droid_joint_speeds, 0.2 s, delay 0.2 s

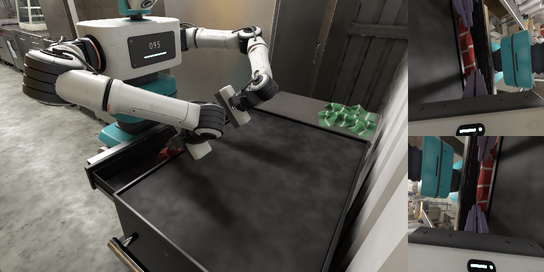R joints 98 32 -116 81 -37 96 -44, 344 -143 988, -73 21 -65, 67 0 -74, 2. L joints 94 13 -109 71 -34 93 -34, 345 8 990, -73 -21 -65, -67 0 75, 2. Torso joints 401. Base. Camera 780 -538 1382, -52 67 -53, 79 61 0

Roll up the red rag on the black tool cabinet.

[-0.02, -0.04, 0.01, -0.09, 0.00, 0.04, -0.03, 1.00, -0.01, -0.03, 0.00, -0.09, 0.00, 0.05, -0.03, 0.96, 0.000, 0.000, 0.000, 0.00]
